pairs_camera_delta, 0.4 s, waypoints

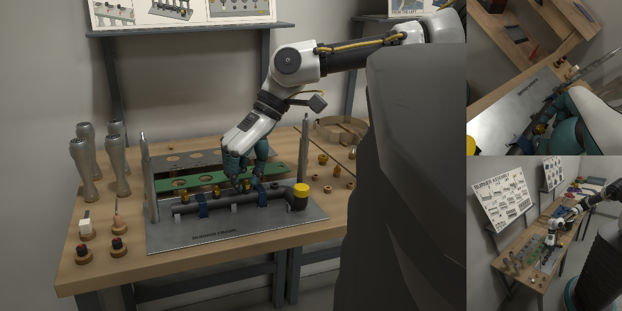R 26 54 658, 2 89 45, -86 25 -44, 9, tips 15 30 124, 15 64 125, 6 44 74, -10 40 66, -21 39 59. Base. Camera 393, -2 -90 -44

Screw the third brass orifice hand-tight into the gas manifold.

position x=+0 y=+0 z=-2 rotation rx=-1.6 ry=-44.2 rz=-21.9 thumb thumb_x=+1 thumb_y=+1 thumb_z=+0 index index_x=+0 index_y=+0 index_z=+0 middle middle_x=+0 middle_y=+0 middle_z=+0 ring ring_x=+0 ring_y=+0 ring_z=+0 little little_x=+0 little_y=+0 little_z=+0 | base forward=+0 left=+0 turn_left=+0.0
